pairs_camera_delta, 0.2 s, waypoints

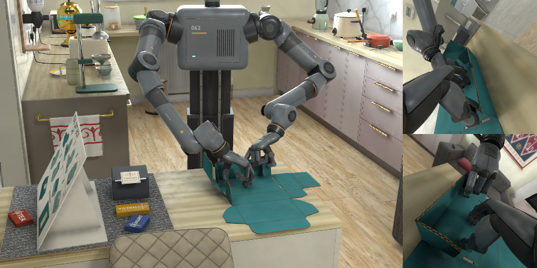R 124 172 1834, 2 95 30, 99 -6 15, 43, tips 17 17 123, 26 76 124, 6 77 124, -13 40 67. L 213 129 1894, 6 100 2, 91 -6 41, 28, tips 16 -16 108, 27 -77 109, 6 -44 75, -13 -40 67. Base. Camera 1686, 0 -94 -34

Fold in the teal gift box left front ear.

R: position x=+0 y=+17 z=+6 rotation rx=-0.4 ry=-0.2 rz=+0.9 grip=+1 thumb thumb_x=+2 thumb_y=+4 thumb_z=+1 index index_x=+1 index_y=+9 index_z=+1 middle middle_x=+0 middle_y=+1 middle_z=+0 ring ring_x=+0 ring_y=+0 ring_z=+0 | L: position x=-16 y=+4 z=+13 rotation rx=-2.6 ry=+6.2 rz=-0.3 grip=-1 thumb thumb_x=+1 thumb_y=-1 thumb_z=+0 index index_x=+0 index_y=+0 index_z=+0 middle middle_x=+0 middle_y=+0 middle_z=+0 ring ring_x=+0 ring_y=+0 ring_z=-1 | base forward=+0 left=+0 turn_left=+0.0
